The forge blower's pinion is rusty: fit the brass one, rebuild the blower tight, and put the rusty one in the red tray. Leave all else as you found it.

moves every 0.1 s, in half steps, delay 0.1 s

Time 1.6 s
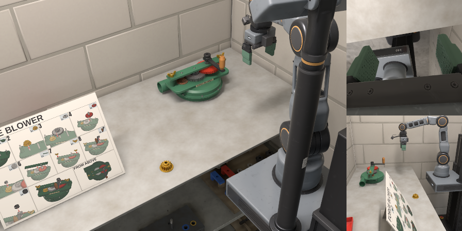C538 R565691561500600500586500551094e581628479

hold
E510503
E535511
E568521
E597529
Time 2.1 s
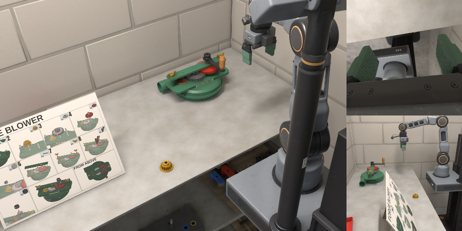C538 R565691561500600500586500551094e581628479

E611533
E604531
E579524
hold
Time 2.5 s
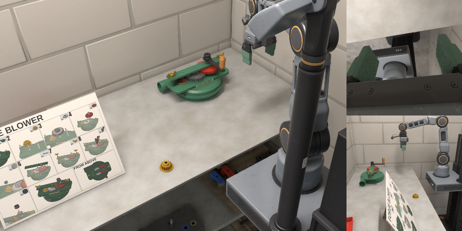C538 R565691561500600500586500551094e581628479

hold
hold
hold
hold
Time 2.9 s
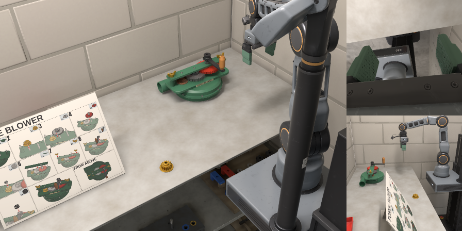C538 R565691561500600500586500551094e581628479

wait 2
E503500
E516500
E537500
E563501
E588501
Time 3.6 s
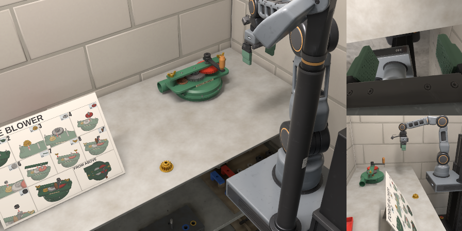C538 R565691561500600500586500551094e581628479

E612502
E633502
E652502
E665502
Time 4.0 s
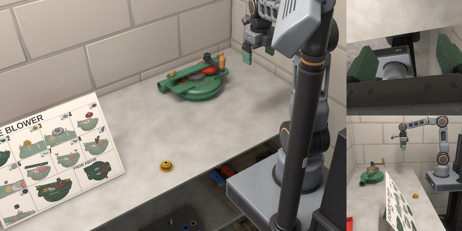C538 R565691561500600500586500551094e581628479

E675502
E680503
E680503
E675503
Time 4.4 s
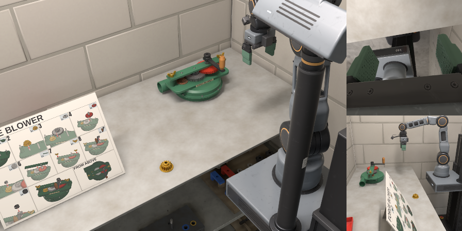C538 R565691561500600500586500551094e581628479

E666502
E653502
E635502
E615502
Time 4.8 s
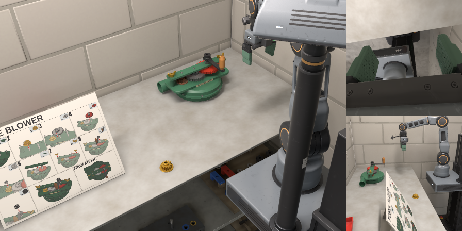C538 R565691561500600500586500551094e581628479

E591501
E565501
E538500
hold
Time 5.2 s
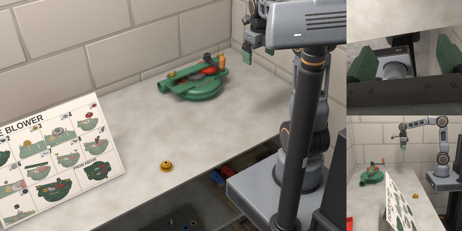C538 R565691561500600500586500551094e581628479

hold
hold
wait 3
E499500
E490500
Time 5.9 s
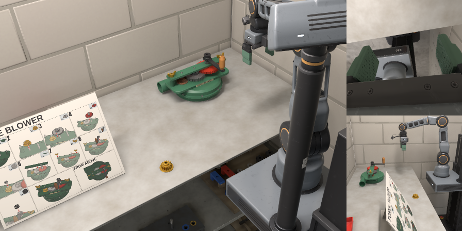C538 R565691561500600500586500551094e581628479

E473499
E450499
E426498
E402497
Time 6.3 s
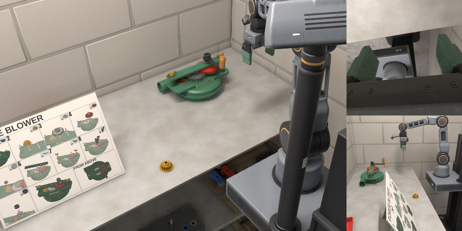C538 R565691561500600500586500551094e581628479

E381496
E361495
E345495
E331495
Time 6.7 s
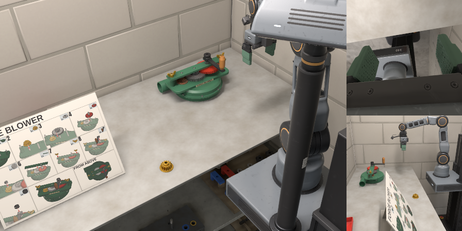C538 R565691561500600500586500551094e581628479

E322494
E317494
E317494
E320494
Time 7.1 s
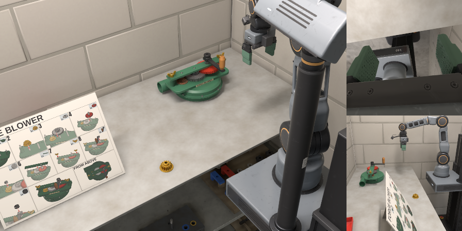C538 R565691561500600500586500551094e581628479

E327495
E337495
E352495
E370496
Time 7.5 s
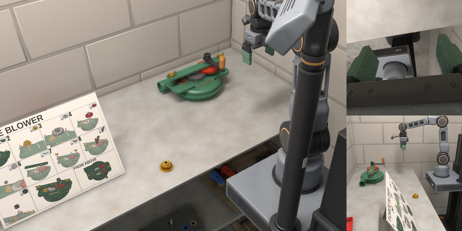C538 R565691561500600500586500551094e581628479

E391496
E414497
E439498
E464499
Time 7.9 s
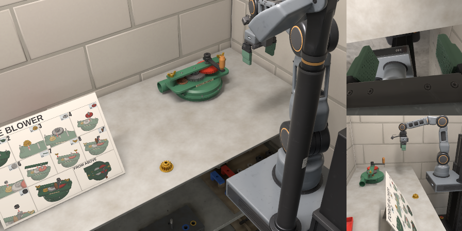C538 R565691561500600500586500551094e581628479

hold
hold
hold
hold
hold
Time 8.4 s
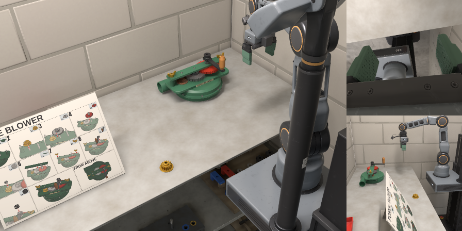C538 R565691561500600500586500551094e581628479

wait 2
R500490500e500490500
R500474500e500476500
R500460500e500462500
R500450500e500458500
R500448500e501458498
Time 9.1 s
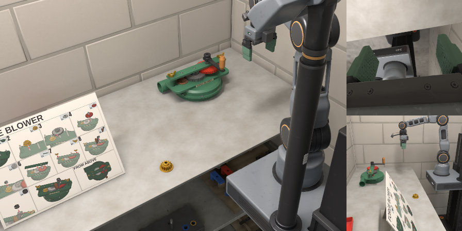C538 R565685561500600500586500551094e581621478

R500456500e500458500
R500460500e500458500
R500460500e500458500
R500462500e500458500
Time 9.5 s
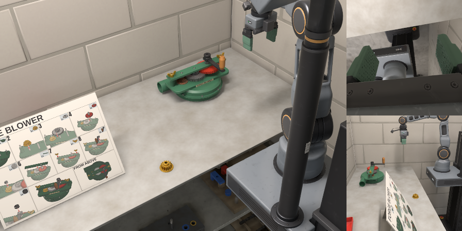C538 R565675560500600500586500551094e581612478

R500476500e499462502
hold
hold
hold
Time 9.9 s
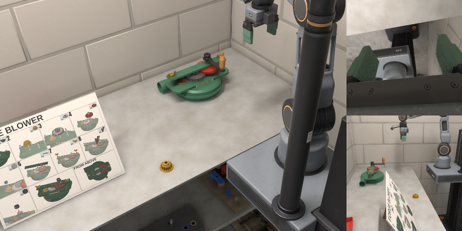C538 R565671560500600500586500551094e581607479

hold
hold
R500498500 B498500501
B489500506
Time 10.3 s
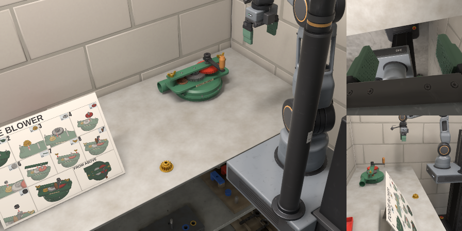C538 R565671560500600500586500552094e581607478

B476500514
B462499523
B451499530
B443498534
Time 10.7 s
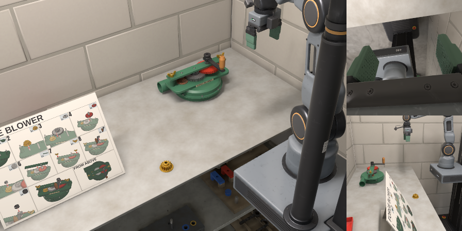C538 R566671546500600500582500557094e588607465

B440498536
R500500500 B439498536
B443498532
B450499529
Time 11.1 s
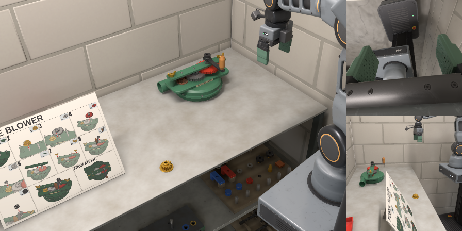C538 R571671522500600500576500565094e601607444

B461499522
B474499515
B488500506
B497500492
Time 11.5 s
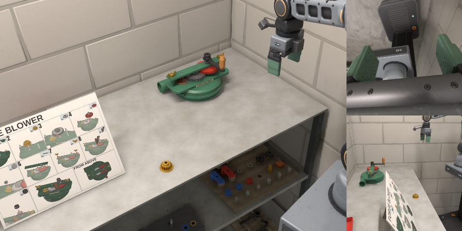C538 R575671510499600500573500569094e608607434

B500500477
R501500501 B500500461
R504498501 B500500447
B501500437
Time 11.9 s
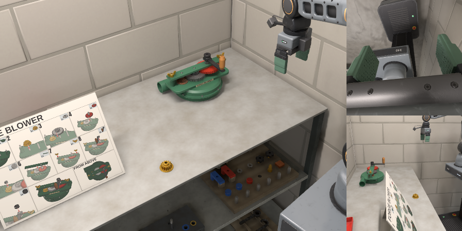C538 R585671515500600500579500561094e610607436

B501500431
B500500430
R501500498 B500500432
B500500440
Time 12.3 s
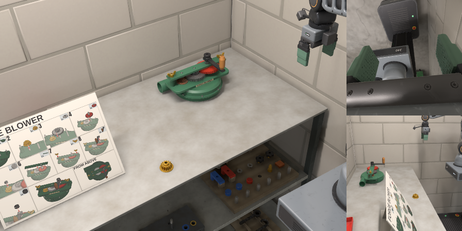C538 R606671521500600500590500543094e615607438

B500500452
B500500468
B500500484
R497500501 B505500498
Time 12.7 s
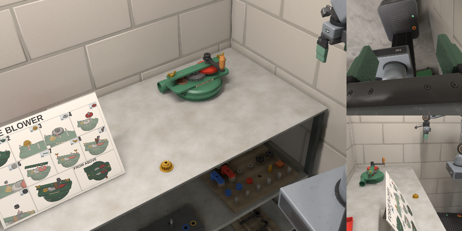C538 R618671522499600500594501533094e617607438

B516500509
B529500518
B542501525
R497500501 B552501530
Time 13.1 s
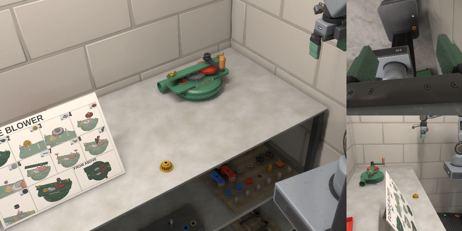C538 R609671532499600500593501538094e612607449

B559502533
B562502534
B562502534
B557502530
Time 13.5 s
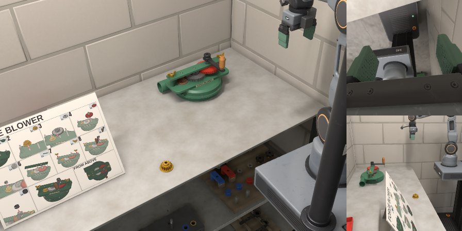C538 R587671554500600500588500547094e599607472

B550501527
B540501520
B527500514
B513500507
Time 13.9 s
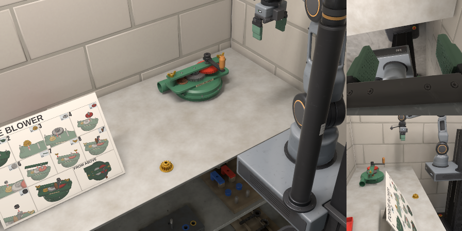C538 R571671568500600500585500552094e589607486

hold
hold
hold
hold
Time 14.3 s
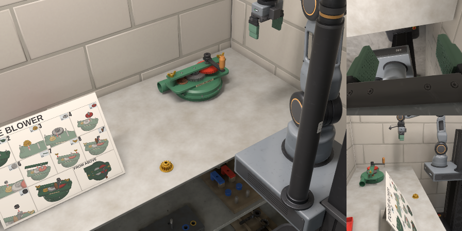C538 R571671569500600500585500553094e588607487

B501500499
B506500495
B509500492
B507500494
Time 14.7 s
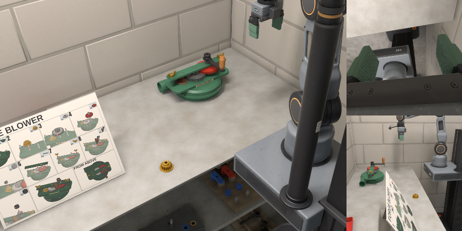C538 R571671571500600500586500552094e588607489

hold
hold
hold
hold
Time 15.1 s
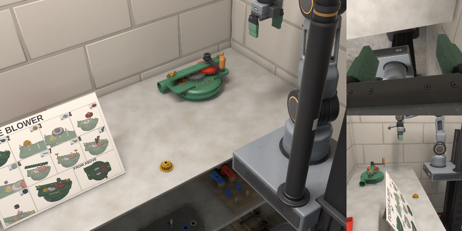C538 R571671571500600500586500551094e587607489

R483512518500524500460
R462524536501552498460
R443536557501574498460
R434542563500588500460
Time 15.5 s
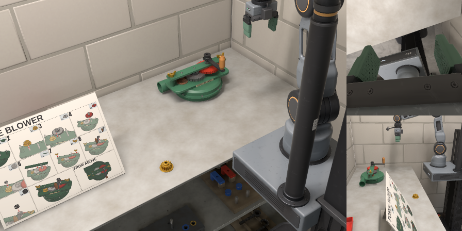C538 R564675578501600500598499521080e585609498

R432546567502594501468
R431546569502596501500
R429546569502596501500
R430546568502594501500
